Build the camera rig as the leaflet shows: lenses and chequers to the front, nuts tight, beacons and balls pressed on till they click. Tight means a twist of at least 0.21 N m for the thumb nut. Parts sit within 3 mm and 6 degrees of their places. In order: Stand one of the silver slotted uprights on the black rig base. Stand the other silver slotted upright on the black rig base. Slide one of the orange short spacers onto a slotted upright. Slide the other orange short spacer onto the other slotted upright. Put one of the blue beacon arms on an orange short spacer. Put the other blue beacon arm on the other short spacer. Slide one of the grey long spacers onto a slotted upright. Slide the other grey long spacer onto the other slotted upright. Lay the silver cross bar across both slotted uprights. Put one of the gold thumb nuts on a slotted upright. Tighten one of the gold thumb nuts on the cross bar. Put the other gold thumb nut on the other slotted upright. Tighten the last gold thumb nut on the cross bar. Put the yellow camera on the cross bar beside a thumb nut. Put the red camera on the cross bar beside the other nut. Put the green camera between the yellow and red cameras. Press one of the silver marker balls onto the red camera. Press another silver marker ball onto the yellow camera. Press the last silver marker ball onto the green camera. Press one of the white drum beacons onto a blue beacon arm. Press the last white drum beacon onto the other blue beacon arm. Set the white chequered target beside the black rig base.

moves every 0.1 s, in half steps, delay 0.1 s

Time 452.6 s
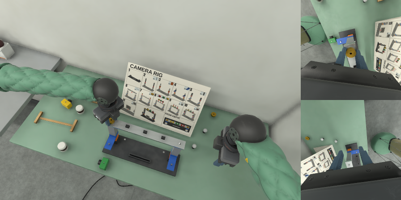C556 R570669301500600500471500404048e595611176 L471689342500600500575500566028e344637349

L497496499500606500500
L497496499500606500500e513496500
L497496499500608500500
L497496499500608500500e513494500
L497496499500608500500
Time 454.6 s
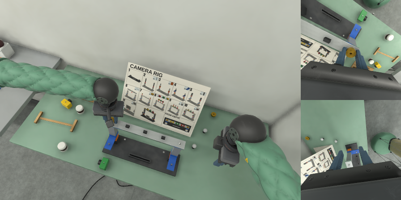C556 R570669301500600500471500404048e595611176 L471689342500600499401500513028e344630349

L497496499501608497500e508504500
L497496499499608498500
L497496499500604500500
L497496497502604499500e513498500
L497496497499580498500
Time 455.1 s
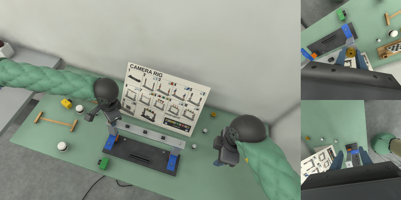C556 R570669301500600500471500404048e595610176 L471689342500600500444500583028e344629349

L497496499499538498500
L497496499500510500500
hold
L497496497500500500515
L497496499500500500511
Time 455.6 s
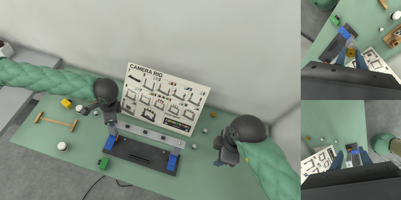C556 R570669301500600500471500404048e595611176 L471689342500600500477500597028e344628349

hold
hold
hold
L497498497500474500500
L497498497500434500500
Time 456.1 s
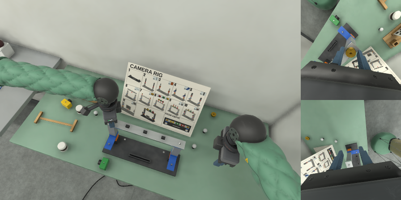C556 R570669301500600500471500404048e595611176 L471689342500600500477500597039e344628349

L497498499500406500500e508512500
L497496499499394498500
L497496499500394500500e508508500
L496498499500392500500
L497496499500392500500e515506500
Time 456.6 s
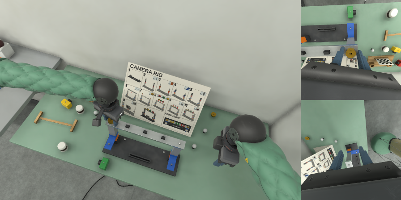C556 R570669301500600500471500404048e595610176 L471689342500600500410500544039e344630349

L497498499500392500500
L497496499500388500500
L497496499500386500500e515508500
L497498497500388500500
L497496497500386500500
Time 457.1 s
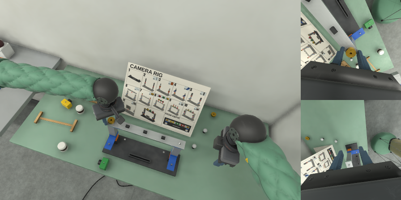C556 R570669301500600500471500404048e595611176 L471689342500600500409500459039e344631349

L497496499500386500500e515508500
L497498499500386500500
L497498499500386500500
L497496499498386501500e508510500
L497496499498388501500
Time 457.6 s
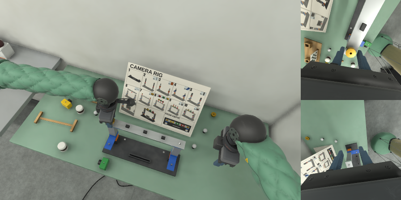C556 R570669301500600500471500404048e594611176 L471689342500600500498500400039e344632349

L497496499500390500500
L497498497500390500500
L497498499500392500500e510514499
L497498499500390500500
L497496499500392500500e508506500
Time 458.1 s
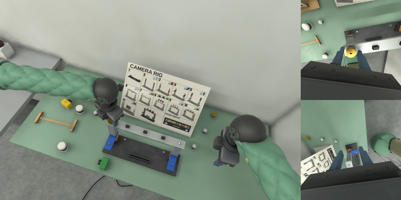C556 R570669301500600500471500404048e595611176 L471689342500600499576500435039e344634349

L497498497500394500500
L497496499500394500500
L497498499500424500500
L497496499502462499500
hold
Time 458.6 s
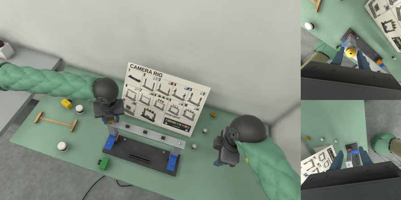C556 R570669301500600500471500404048e595611176 L471689342500600500598500522039e344636349

L497496499500500500478
L497498499
hold
hold
hold
L497498499499526498500
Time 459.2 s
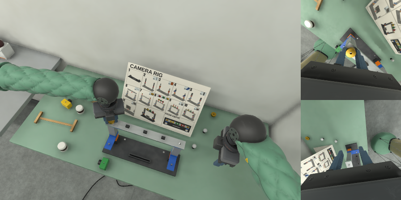C556 R570669301500600500471500404048e595611176 L471689342500600500597500523028e344636349

L497498499499566498500e506498500
L497498497500594500500
L497498499500604500500
L497498499500604500500e513498500
L497498499500608500500
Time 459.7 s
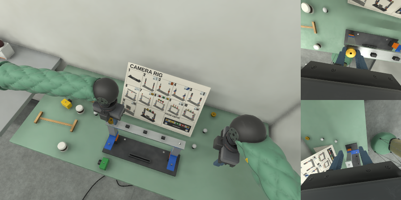C556 R570669301500600500471500404048e595611176 L471689342500600500590500457028e344635349

L497498497499608498500e506496500
L497498499499610498500
L497498499499610498500
L497498499500612500500e513500500
L497498497500612500500
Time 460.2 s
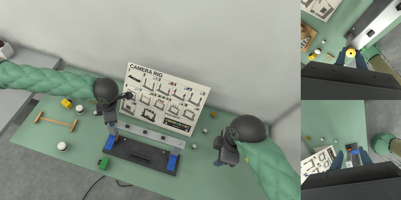C556 R570669301500600500471500404048e595610176 L471689342500600500514500401028e344633349

L497498497500614500500e513496500
L497498499499616498500
L497498499499614498500
L497498499500614500500e513498500
L497498499500614500500
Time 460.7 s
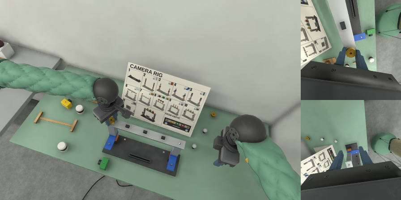C556 R570669301500600500471500404048e594611176 L471689342500600500422500437028e344631349

L497498499500612500500
L497498499502610499500e508504500
L496498499502612499500
L496498499500608500500e513498500
L497498497500606500500
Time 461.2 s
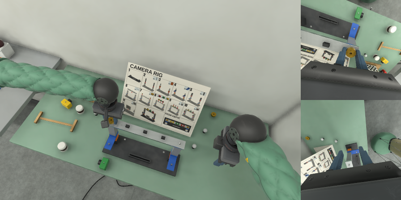C556 R570669301500600500471500404048e595610176 L471689342500600500405500532028e344630349

L497498499500604500500e513498500
L497498499500604500500
L497498499499606498500
L497498497499578498500
L497498499500540500500
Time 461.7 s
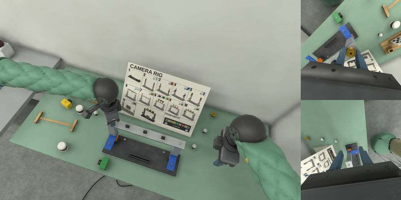C556 R570669301500600500471500404048e594611176 L471689342500600500461500592028e344629349

hold
hold
L497498497499498498514
L497498497499498498511
L497498499500500500500
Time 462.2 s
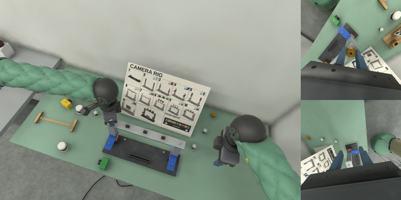C556 R570669301500600500471500404048e594611176 L471689342500600500477500597028e344629349

hold
hold
L497496497500474500500e508502500
L497496497500434500500
L497496499500406500500e508508500
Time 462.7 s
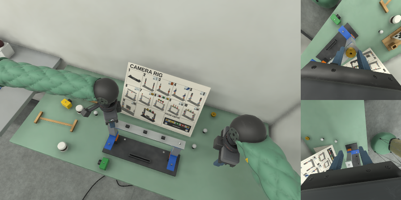C556 R570669301500600500471500404048e595611176 L471689342500600500465500594039e344629349

L497500499500396500500
L498496501500394500500e513504500
L497498499500392500500
L497496499502392499500
L497494497500392500500e508510500
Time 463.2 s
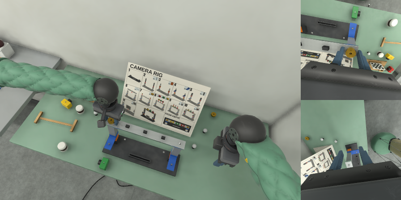C556 R570670301500600500471500404048e594611176 L471690342500600500407500536039e344629349

L497498497500390500500
L497498499500388500500
L497498499500386500500e515508500
L497496499500388500500
L497496499500384500500
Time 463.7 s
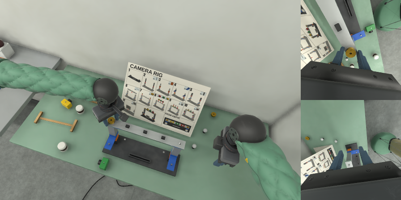C556 R570670301500600500471500404048e595611176 L471689342500600500425500433039e344631349

L497498499500386500500e508512500
L496498499500384500500
L497498499500384500500
L497498497498388501500e510516499
L497496497499388498500
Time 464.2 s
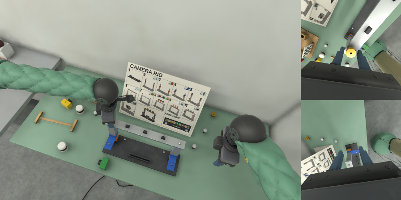C556 R570669301500600500471500404048e595611176 L471689342500600500519500402039e344632349

L497496499500392500500e508508500
L497498499500392500500
L497496499500394500500
L497498499500394500500e508510500
L497498499500394500500
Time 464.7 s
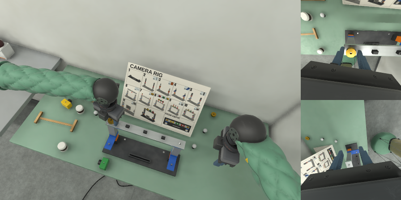C556 R570669301500600500471500404048e595611176 L471689342500600500592500461039e344634349

L497496499500396500500
L497496499500420500500
L497496499500462500500
hold
L497498497499500498479
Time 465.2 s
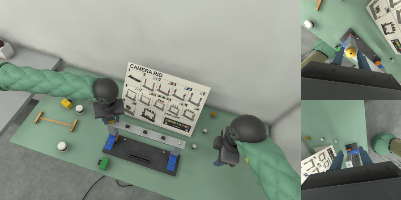C556 R570669301500600500471500404048e595611176 L471689342500600500597500524039e344636349

hold
hold
hold
hold
L497496499500526500500e513496500
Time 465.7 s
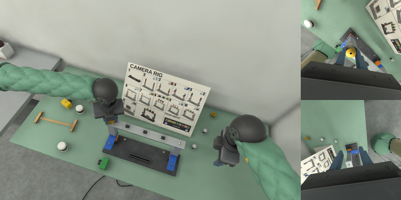C556 R570669301500600500471500404048e595611176 L471689342500600500597500523028e344636349

L497498499500566500500
L497498499502594499500
L497496499502602499500e513496500
L497496499500604500500
L497498499500606500500
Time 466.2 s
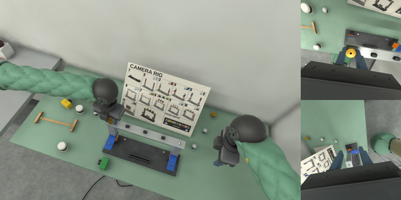C556 R570669301500600500471500404048e595611176 L471689342500600500590500457028e344635349

L497498499500608500500e513496500
L497496499500610500500
L497496499499614498500
L497496499499612498500e513496500
L497498499499614498500
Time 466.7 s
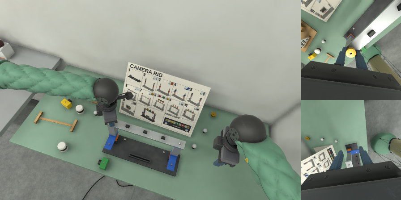C556 R570669301500600500471500404048e594611176 L471689342500600500515500401028e344633349

L497498497500614500500
L497496497502614499500e508500500
L497496497500614500500
L497498499500616500500
L497498499500612500500e513502500
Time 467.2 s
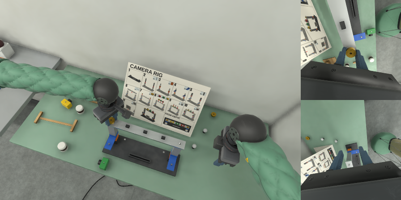C556 R570669301500600500471500404048e595610176 L471689342500600500423500436028e344631349

L497496499500614500500
L497498499500614500500e513498500
L497498499500610500500
L497496499500608500500
L497496499499610498500e508502500
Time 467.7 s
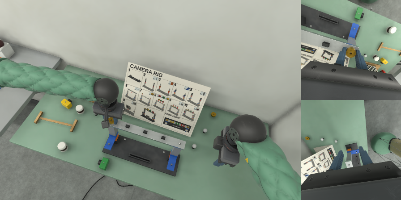C556 R570669301500600500471500404048e595611176 L471689342500600500405500530028e344630349

Re500500515 L497496499499608498500
L497496497500606500500
L497496497500602500500e513500500
L497496499500578500500
L497496499499540498500
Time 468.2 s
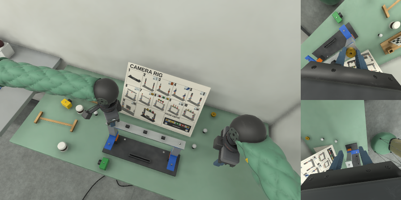C556 R570669301500600500471500404048e595611176 L471689342500600500468500595028e344629349

hold
hold
L497496499500500500514
L497496499500500500511
hold
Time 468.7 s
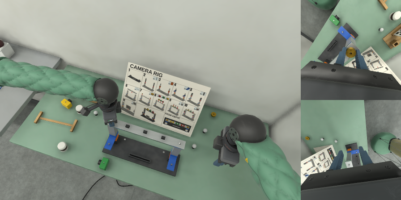C556 R570669301500600500471500404048e595611176 L471689342500600500477500597032e344628349

hold
hold
L497498497500474500500
L497498497500434500500
L497498499500406500500e508510500
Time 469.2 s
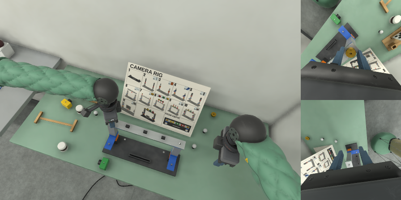C556 R570669301500600500471500404048e595611176 L471689342500600500464500593039e344628349

L497498499500396500500
L497496499500394500500e508506500
L497498499500392500500
L497494499500392500500e513504500
L497498499500392500500
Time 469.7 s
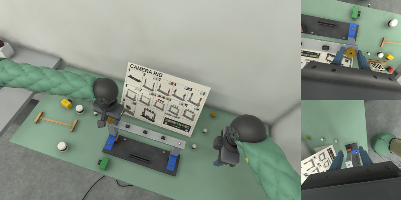C556 R570669301500600500471500404048e595610176 L471689342500600500404500526039e344629349

L497496499500390500500
L497494499500388500500
L497498497500384500500e515506500
L497498499500386500500
L497496499500386500500
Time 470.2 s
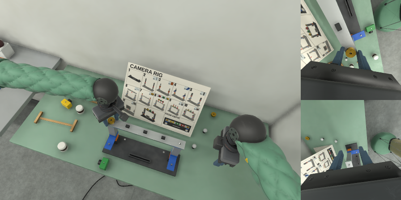C556 R570669301500600500471500404048e595612176 L471689342500600500420500441039e344631349

L497498499500386500500
L497498499500386500500e510512499
L497498497500386500500
L497496497500388500500e515506500
L497500497498386501500
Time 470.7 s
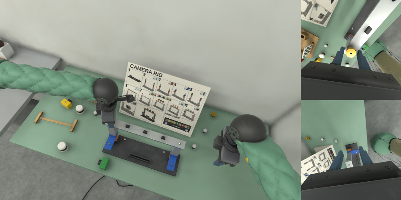C556 R570669301500600500471500404048e595610176 L471689342500600500518500402039e344632349

L498494501500388500500
L497496499500392500500e510512499
L497498499500394500500
L497498499499394498500
L497498499500396500500e510514499
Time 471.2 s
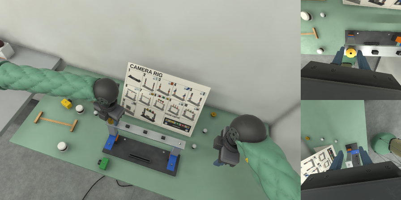C556 R570669301500600500471500404048e595611176 L471689342500600500592500461039e344634349

L497496499500396500500
L497496499500422500500
L497498497500462500500
hold
L497496499500500500479
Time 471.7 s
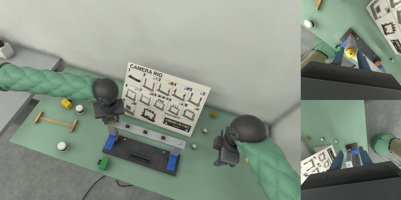C556 R570670301500600500471500404048e595611176 L471689342500600500597500524039e344636349

hold
hold
hold
hold
L497498497499526498500e506498500
L497498497499566498500
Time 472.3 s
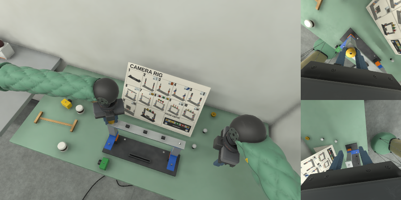C556 R570669301500600500471500404048e595611176 L471689342500600500597500522028e344636349

L497498499502594499500
L497498499502604499500e513498500
L497498499500606500500
L497498499500606500500
L497498499500608500500e513496500
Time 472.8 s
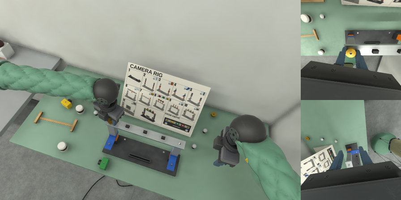C556 R570669301500600500471500404048e595611176 L471689342500600500581500442028e344634349

L497498499499612498500
L497498499499614498500
L497498499500614500500e513496500
L497498497500614500500
L497498497500614500500
